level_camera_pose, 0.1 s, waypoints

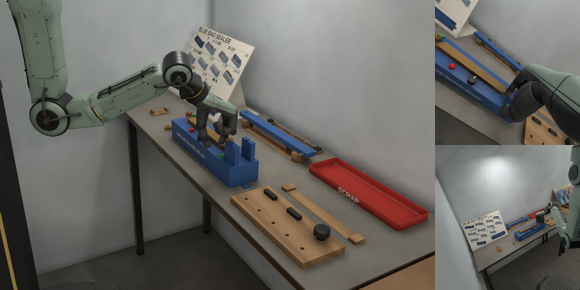R 4 562 1196, 0 100 1, 86 -1 52, 15, tips 20 30 149, 21 77 149, 8 53 89, -13 48 79. Base. Camera 671, 1 43 90, 100 -2 0
R501641549500600501586499552015t500500500i500500500m500500500r500500500 B500500500

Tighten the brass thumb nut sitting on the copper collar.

R505641553500600501585500552017t500499500i500503501m500499499r500500499 B500500501
